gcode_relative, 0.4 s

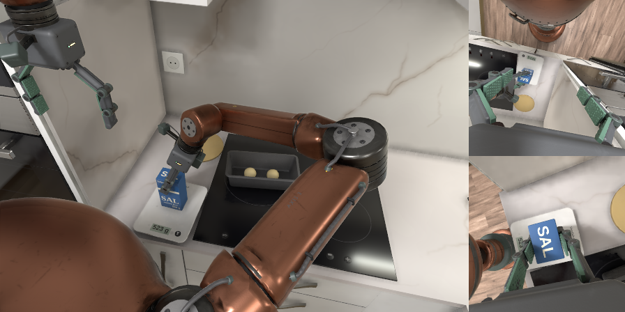R 487 -3 1013, 1 40 -92, 100 -3 0, 49. L 342 92 1326, 0 0 -100, 0 100 0, 138. Camera -34 -302 1676, 71 15 -69, 24 -97 4

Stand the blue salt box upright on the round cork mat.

T1 G91 G1 X0.3 Y-0.6 Z15.6 A0.0 B0.0 C0.0 S43.3
